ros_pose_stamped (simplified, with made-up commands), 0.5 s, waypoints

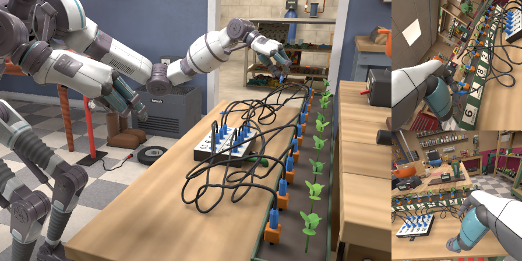R 702 -296 196, 17 62 -76, 97 -25 1, 50, tips 21 9 154, 21 106 155, 9 55 93. L 932 380 144, 58 7 -81, -62 68 -38, 0, tips 25 -42 133, 27 -68 136, 9 -56 78. Base. Camera 1084 -857 409, -35 86 -37, 93 37 0
right_pose: {position: {x: 0.7020, y: -0.2963, z: 0.1960}, orientation: {x: -0.742, y: -0.576, z: -0.275, w: 0.207}}
right_gripper: {position: 0.0504}
right_thumb: {thumb_x: 0.0214, thumb_y: 0.0094, thumb_z: 0.1536}
right_index: {index_x: 0.0214, index_y: 0.1060, index_z: 0.1548}
right_middle: {middle_x: 0.0086, middle_y: 0.0545, middle_z: 0.0929}
left_pose: {position: {x: 0.9320, y: 0.3804, z: 0.1439}, orientation: {x: -0.388, y: 0.869, z: -0.090, w: 0.293}}
left_gripper: {position: 0.0000}
left_thumb: {thumb_x: 0.0246, thumb_y: -0.0420, thumb_z: 0.1333}
left_index: {index_x: 0.0274, index_y: -0.0676, index_z: 0.1361}
left_middle: {middle_x: 0.0085, middle_y: -0.0561, middle_z: 0.0785}
base: {forward: 0.0000, left: 0.0000, turn_left: 0.000}

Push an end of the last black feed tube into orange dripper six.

right_pose: {position: {x: 0.7021, y: -0.2963, z: 0.1960}, orientation: {x: -0.742, y: -0.576, z: -0.275, w: 0.207}}
right_gripper: {position: 0.0500}
right_thumb: {thumb_x: 0.0219, thumb_y: 0.0090, thumb_z: 0.1532}
right_middle: {middle_x: 0.0086, middle_y: 0.0546, middle_z: 0.0923}
left_pose: {position: {x: 0.9732, y: 0.4016, z: 0.1511}, orientation: {x: -0.243, y: 0.884, z: -0.030, w: 0.399}}
left_thumb: {thumb_x: 0.0264, thumb_y: -0.0558, thumb_z: 0.1264}
left_index: {index_x: 0.0294, index_y: -0.0556, index_z: 0.1281}
left_middle: {middle_x: 0.0086, middle_y: -0.0561, middle_z: 0.0784}
base: {forward: 0.0000, left: 0.0001, turn_left: 0.000}
